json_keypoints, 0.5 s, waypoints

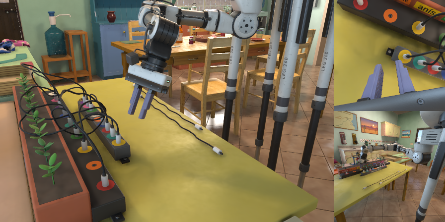R 805 221 143, 40 5 -92, 54 -82 19, 24. Base. Camera 1079 862 434, -46 -80 -38, -87 49 1
{"arm": {"points": [756.6, 214.6, 252.5, 792.9, 238.6, 138.5, 816.4, 202.7, 146.8]}, "base": [0.0, 0.0, 0.000]}

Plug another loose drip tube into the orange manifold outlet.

{"arm": {"points": [714.6, 114.8, 240.3, 712.7, 93.2, 120.3, 748.4, 70.8, 131.7]}}
